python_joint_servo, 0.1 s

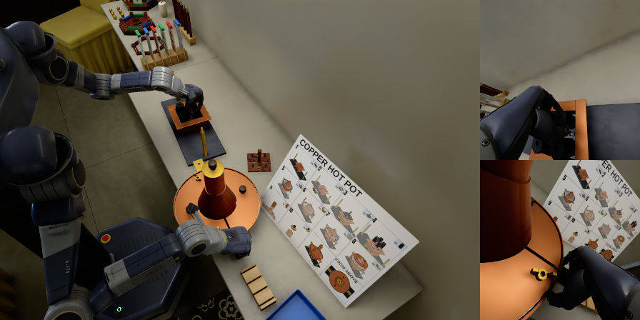R joints 103 45 -103 105 39 -53 8, 426 -353 829, 2 0 -100, 100 0 2, 37, tips 15 11 124, 15 83 126, 7 43 74, -10 40 66, -22 39 60. L joints 49 41 -79 105 8 -94 65, 498 211 890, 0 -2 -100, -87 -49 1, 14, tips 14 -26 124, 15 -66 125, 7 -45 63, -10 -43 56, -22 -42 51. Torso joints 599. Base. Camera 287 -706 1741, 25 57 -79, 91 -41 -1
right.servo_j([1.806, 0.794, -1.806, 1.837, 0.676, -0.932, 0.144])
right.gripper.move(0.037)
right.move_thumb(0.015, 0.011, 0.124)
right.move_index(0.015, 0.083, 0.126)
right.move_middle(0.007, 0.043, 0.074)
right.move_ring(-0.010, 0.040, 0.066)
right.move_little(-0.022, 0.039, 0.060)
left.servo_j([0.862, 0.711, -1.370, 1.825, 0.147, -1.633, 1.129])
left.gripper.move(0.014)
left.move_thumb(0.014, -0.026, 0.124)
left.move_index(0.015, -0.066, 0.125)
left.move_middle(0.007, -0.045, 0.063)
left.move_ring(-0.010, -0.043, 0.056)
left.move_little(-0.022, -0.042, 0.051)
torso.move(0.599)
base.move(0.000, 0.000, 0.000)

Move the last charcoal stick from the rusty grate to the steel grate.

right.servo_j([1.804, 0.793, -1.805, 1.836, 0.676, -0.933, 0.145])
right.move_little(-0.021, 0.039, 0.060)
left.servo_j([0.863, 0.710, -1.371, 1.823, 0.146, -1.632, 1.128])
left.gripper.move(0.009)
left.move_thumb(0.014, -0.028, 0.123)
left.move_index(0.015, -0.065, 0.124)
left.move_ring(-0.010, -0.042, 0.056)
left.move_little(-0.021, -0.041, 0.051)
